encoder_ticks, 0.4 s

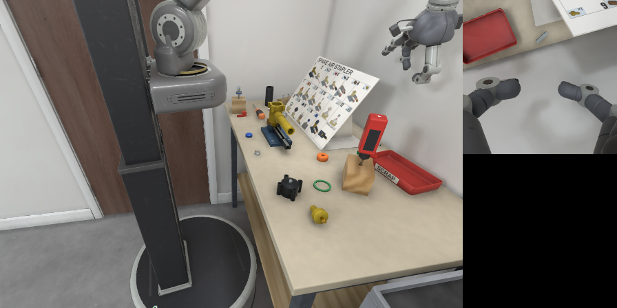R joints 26 37 10 82 -5 63 -110, 713 -148 1116, 21 21 -95, 34 90 27, 48, tips 0 -37 158, 30 125 157, 0 34 161, -30 125 157. Torso joints 860. Base. Camera 2 -681 1295, 23 81 -54, 96 -28 -1
2338,2470,2158,2978,1986,2767,798,48,0,-37,158,30,125,157,0,34,161,-30,125,157,860,0,0,2048

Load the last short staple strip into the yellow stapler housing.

2346,2513,2196,2905,1929,2801,638,48,0,-37,158,30,124,157,0,34,161,-30,124,157,860,0,0,2048
